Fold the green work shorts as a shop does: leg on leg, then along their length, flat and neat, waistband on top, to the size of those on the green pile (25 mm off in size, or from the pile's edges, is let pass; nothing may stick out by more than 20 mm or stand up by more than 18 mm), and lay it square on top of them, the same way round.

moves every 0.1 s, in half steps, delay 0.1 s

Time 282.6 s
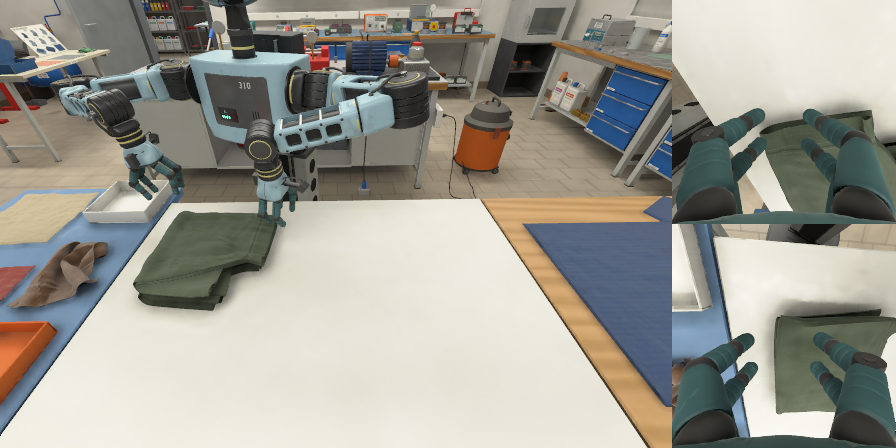C539 R382608423518598500598482503060t518462631i519538631m481538631r481461631e316561474 L464620409503598519472518406039t518527632i519473631m481473631r481527631e536548408

L520540531505468495500
L516538528504470497500
L513536524504472497500
L512532522504474497500
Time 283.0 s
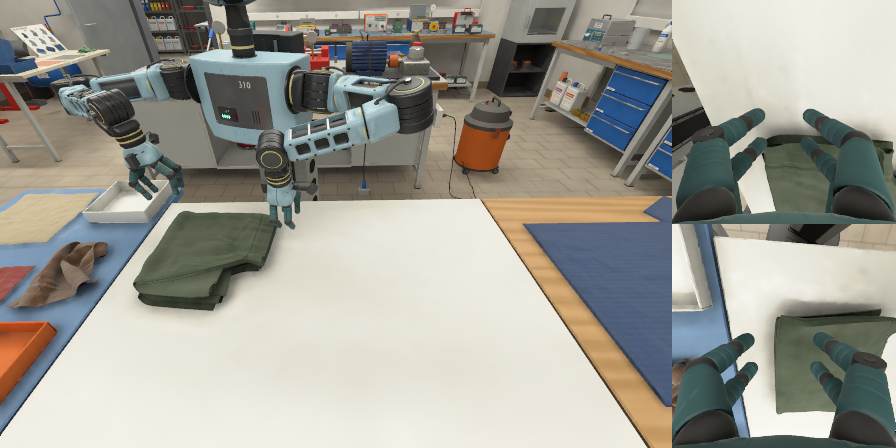C539 R382609423518598500598482503060t518462631i519538631m481538631r481461631e316561474 L466626413501598521488521403039t518527632i519473631m481473631r481527631e539552411

R500498502 L510528518504478497500
L509524515502480498500
L504516511502486498500
hold
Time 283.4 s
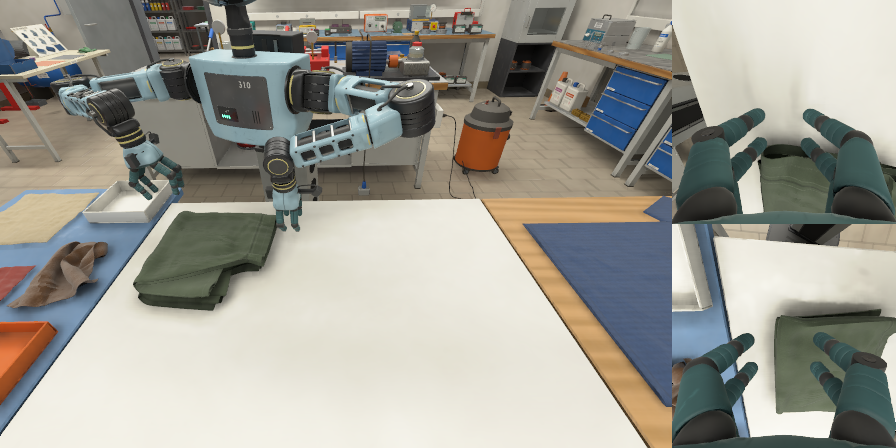C539 R382608423518598500598482503060t518462631i519538631m481538631r481461631e316561474 L468630416500597523499523403039t518527632i519473631m481473631r481527631e540554412

L501502504
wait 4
L498500500
hold
hold
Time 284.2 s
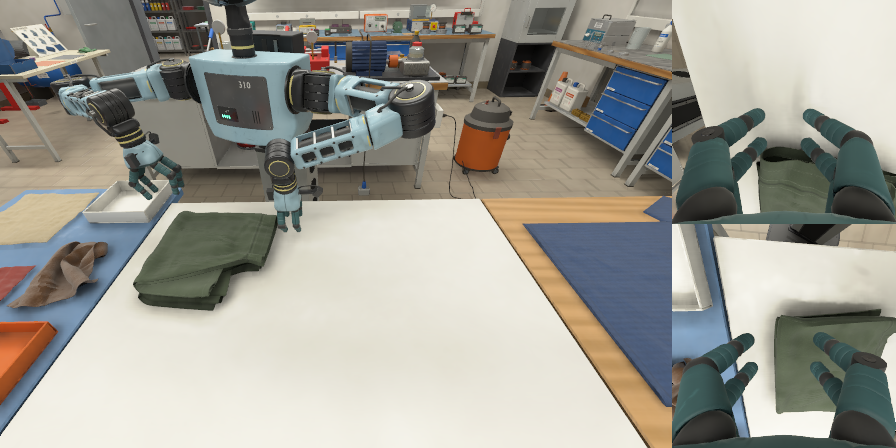C539 R382608423518598500598482503060t518462631i519538631m481538631r481461631e316561474 L468631416500597523501523403039t518527632i519473631m481473631r481527631e540554411

hold
hold
L497502505
L495504505
L491508506
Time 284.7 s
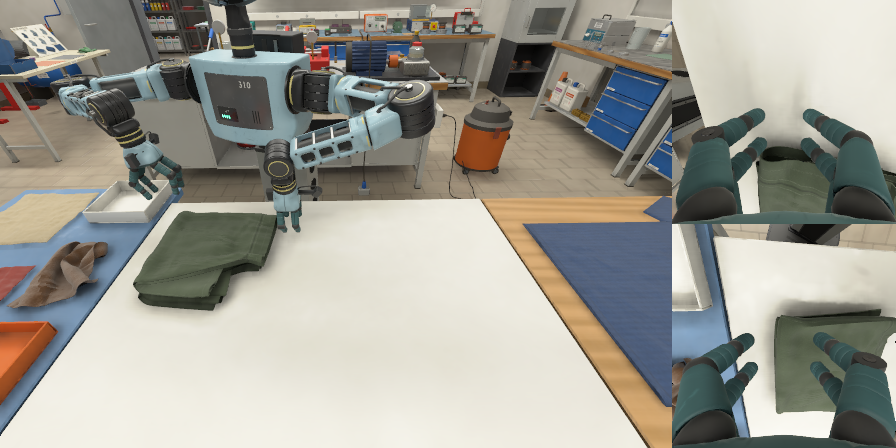C539 R382608423518598500598482503060t518462631i519538631m481538631r481461631e316561474 L467631416500597523501523403039t518527632i519473631m481473631r481527631e539554411

L489510506
L485510507
L483510507
L483510507
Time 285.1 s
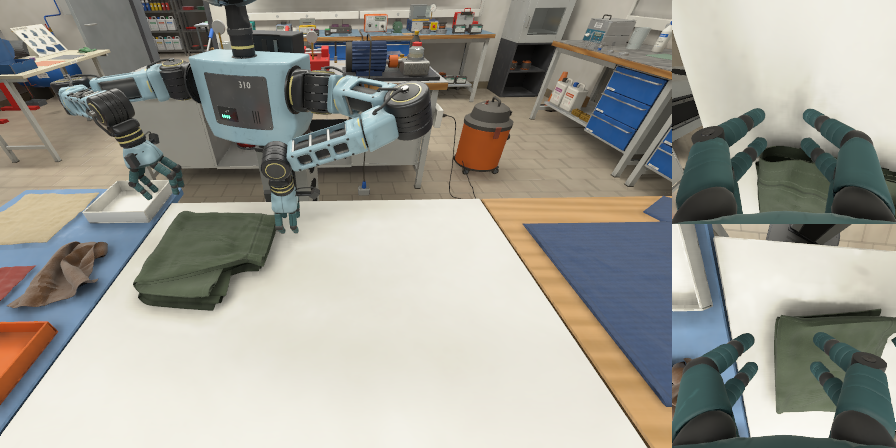C539 R382608423518598500598482503060t518462631i519538631m481538631r481461631e316561474 L465633417500597523501523403039t518527632i519473631m481473631r481527631e537554408

L483508507
L483506505
L483504505
L482502503
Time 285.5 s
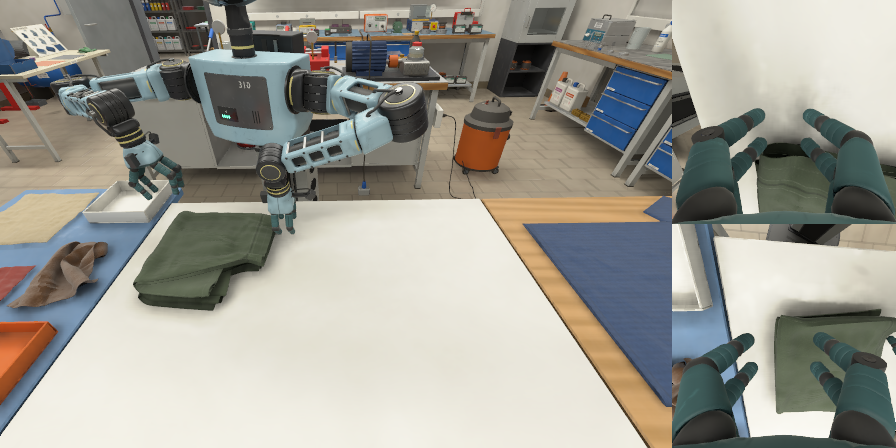C539 R382608423518598500598482503060t518462631i519538631m481538631r481461631e316561474 L462634418500597523501523403039t518527632i519473631m481473631r481527631e534554406

L482500502
L484500501
L486498501
L488498500
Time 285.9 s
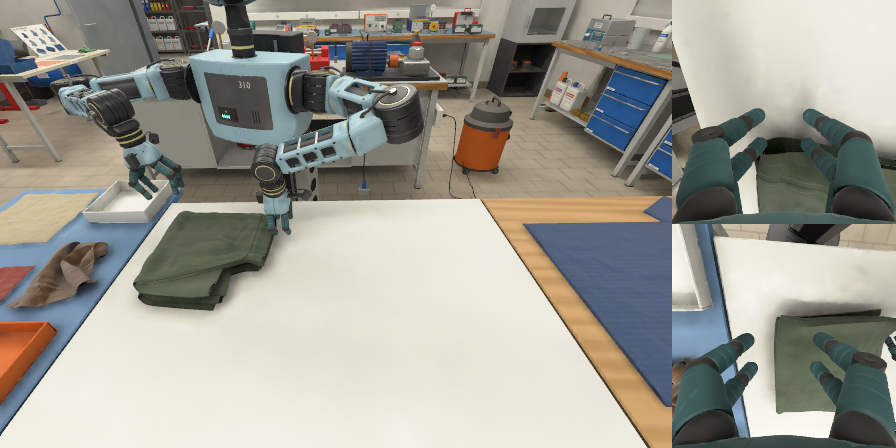C539 R382608423518598500598482503060t518462631i519538631m481538631r481461631e316561474 L460634418500597523501523403039t518527632i519473631m481473631r481527631e531553404

L490498500
hold
hold
hold
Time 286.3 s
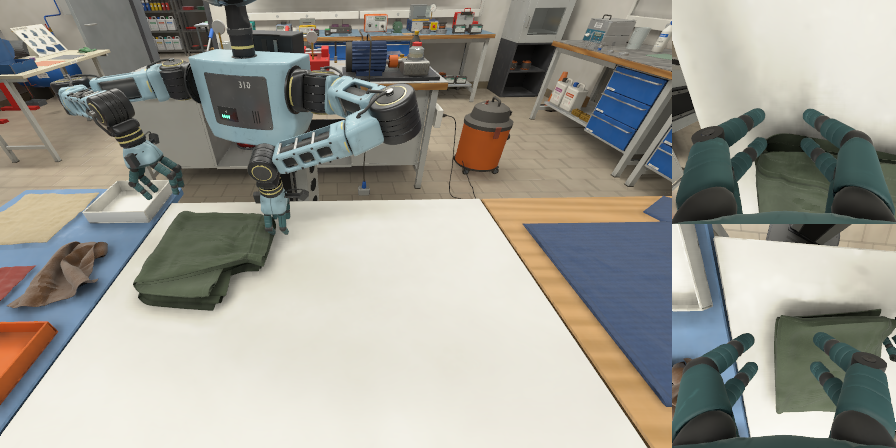C539 R382608423518598500598482503060t518462631i519538631m481538631r481461631e316561474 L458634417500597523501523403039t518527632i519473631m481472631r481527631e530553403

hold
L504498501498500502500t500511500i500489500m500489500r500511500
L506498501t500523500i500477500m500477500r500523500
L512496500497500505500t500525500i500475500m500475500r500525500
L514496499497500507500m500482499
